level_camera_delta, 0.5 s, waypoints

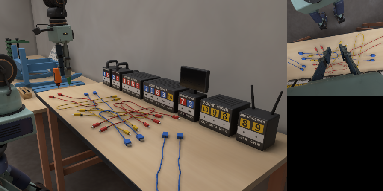R -325 191 942, 3 100 1, -68 1 73, 34. Base. Camera 415, 0 30 95, 100 0 0

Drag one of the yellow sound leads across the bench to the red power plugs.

R416570667504504499500
